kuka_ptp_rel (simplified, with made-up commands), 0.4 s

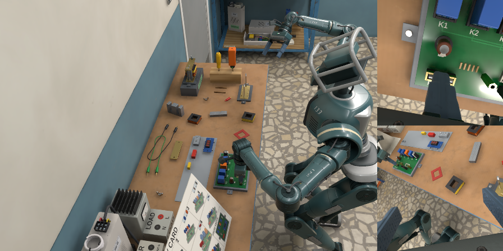R joints 56 116 -37 109 -26 74 -31, 329 -384 301, 42 67 -61, 62 -71 -34, 110. L joints 82 57 -83 112 -95 92 54, 426 245 39, 2 0 -100, -1 -100 0, 0. Torso joints 250. Base. Camera 302 1310 1357, 22 -71 -67, -97 -20 -11

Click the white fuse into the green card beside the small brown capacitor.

R: PTP_REL {A1 0.38, A2 0.32, A3 -0.25, A4 -0.05, A5 0.30, A6 0.23, A7 -0.22}
L: PTP_REL {A1 6.52, A2 -1.82, A3 1.03, A4 -1.78, A5 2.79, A6 2.76, A7 -0.03}
L: GRIP(15.0)
SET_torso({t1 -1.1})
